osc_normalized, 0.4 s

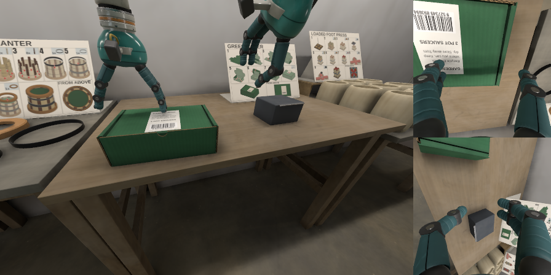R 508 -224 965, 58 -2 -81, 81 4 58, 54, tips 0 -36 146, 12 35 147, -12 35 147. L 566 67 888, 4 10 -99, 5 99 10, 126, tips 0 75 146, 12 -73 147, -12 -74 146. Base. Head -15 31. Camera 190 -24 995, 83 -22 -52, -26 -97 0

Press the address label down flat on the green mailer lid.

[0.003, -0.008, 0.005, 0.000, 0.000, 0.000, -0.11, 0.000, -0.036, 0.000, 0.000, 0.041, 0.000, 0.000, 0.042, 0.000, 0.005, 0.126, -0.077, 0.000, 0.000, 0.000, -1.00, 0.000, 0.000, 0.000, 0.000, 0.000, 0.000, 0.000, 0.000, 0.000, 0.000, 0.000, 0.000, 0.000, 0.000]
